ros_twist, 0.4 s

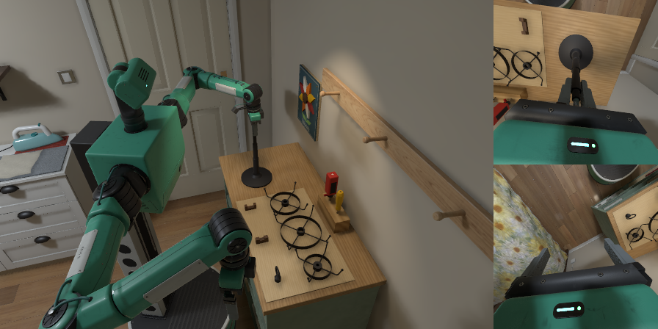R 476 -484 473, 0 -1 -100, 0 100 -1, 110. L 385 477 296, 1 0 -100, -30 95 0, 18. Base. Camera 603 -915 1195, -15 77 -62, 99 15 -6

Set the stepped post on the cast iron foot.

right_twist: {linear: {x: 0.000, y: 0.000, z: 0.000}, angular: {x: 0.00, y: 0.00, z: 0.00}}
right_gripper: {position: 0.110}
left_twist: {linear: {x: -0.002, y: -0.007, z: -0.001}, angular: {x: -0.01, y: 0.00, z: -2.22}}
left_gripper: {position: 0.008}
cmd_vel: {linear: {x: 0.000, y: 0.000}, angular: {z: 0.000}}
